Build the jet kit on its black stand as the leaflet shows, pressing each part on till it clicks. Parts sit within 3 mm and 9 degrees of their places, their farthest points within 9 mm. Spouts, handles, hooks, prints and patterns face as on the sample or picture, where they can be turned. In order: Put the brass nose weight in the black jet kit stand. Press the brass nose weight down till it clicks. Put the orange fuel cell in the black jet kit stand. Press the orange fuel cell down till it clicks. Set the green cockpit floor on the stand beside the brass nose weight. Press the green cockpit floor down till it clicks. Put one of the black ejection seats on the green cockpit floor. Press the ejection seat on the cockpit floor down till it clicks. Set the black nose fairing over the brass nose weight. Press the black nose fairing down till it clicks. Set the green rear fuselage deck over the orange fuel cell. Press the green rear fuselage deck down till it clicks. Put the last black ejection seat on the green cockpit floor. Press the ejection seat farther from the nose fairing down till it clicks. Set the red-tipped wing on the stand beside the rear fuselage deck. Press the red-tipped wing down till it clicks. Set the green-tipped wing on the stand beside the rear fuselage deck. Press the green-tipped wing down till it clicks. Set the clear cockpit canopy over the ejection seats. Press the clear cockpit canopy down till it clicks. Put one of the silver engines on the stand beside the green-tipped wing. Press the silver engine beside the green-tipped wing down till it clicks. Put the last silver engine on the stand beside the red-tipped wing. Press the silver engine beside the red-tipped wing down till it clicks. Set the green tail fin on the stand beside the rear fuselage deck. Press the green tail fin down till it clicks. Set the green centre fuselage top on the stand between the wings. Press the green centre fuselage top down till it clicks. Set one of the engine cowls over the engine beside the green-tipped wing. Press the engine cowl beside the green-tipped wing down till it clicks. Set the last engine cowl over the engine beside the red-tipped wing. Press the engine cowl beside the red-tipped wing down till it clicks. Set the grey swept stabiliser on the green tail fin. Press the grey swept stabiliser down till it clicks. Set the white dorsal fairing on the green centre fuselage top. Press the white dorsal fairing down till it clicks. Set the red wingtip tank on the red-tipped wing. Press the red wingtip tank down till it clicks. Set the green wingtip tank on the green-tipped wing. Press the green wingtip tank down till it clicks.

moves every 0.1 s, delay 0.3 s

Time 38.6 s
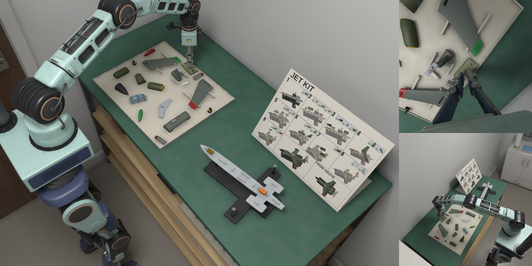C553 R489786563500600501508499600012e435682503

R501497498500533500500
R501497498500529500500
R500498499500523500500
R500499499500515500500
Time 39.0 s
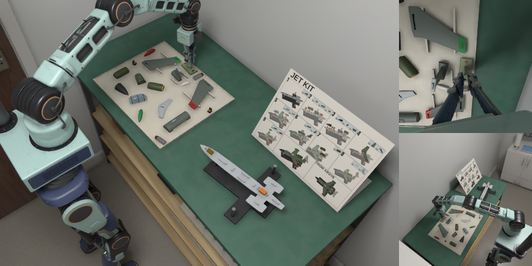C553 R489785562500600500558500581012e433681504

R500499500500507500500
hold
hold
hold
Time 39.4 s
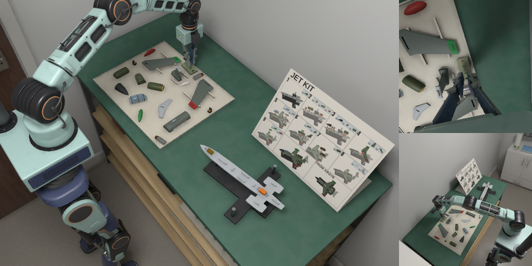C553 R489784561500600500580500560012e432681505

hold
R500503500500500500534
R500506500
R500509500
R500510500
R499511500
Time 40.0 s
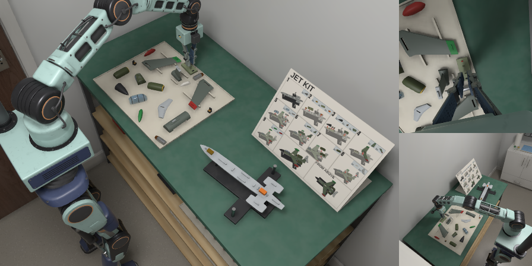C553 R489785561500600500580500560014e432681505

R499511500
R500509500
R500506500
R500503500
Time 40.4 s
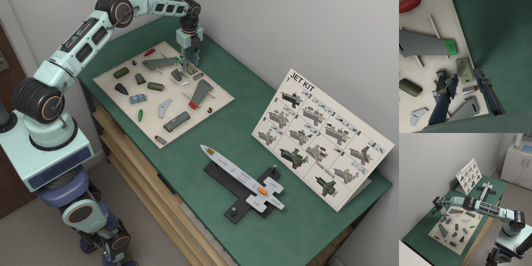C553 R489789561500600500580500560046e432684505

hold
hold
R500500500500500500488
hold
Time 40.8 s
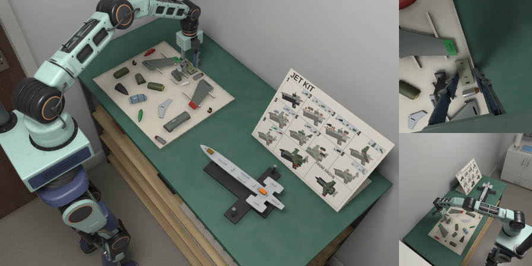C553 R489791561500600500580500560046e433685506

hold
hold
hold
R500497500
R500494500
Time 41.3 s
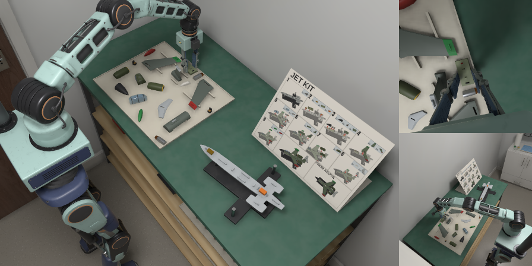C553 R489791561500600500580500560037e433685506

R501488499
R501484495
R505479480
R509477464500499500500
R512480450500498500500
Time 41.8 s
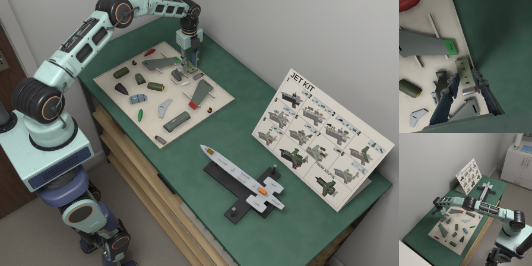C553 R489789561500600500580500560037e432683505

R514484443
R515488440499498500500
R515490438499497500500
R514492438499497501500
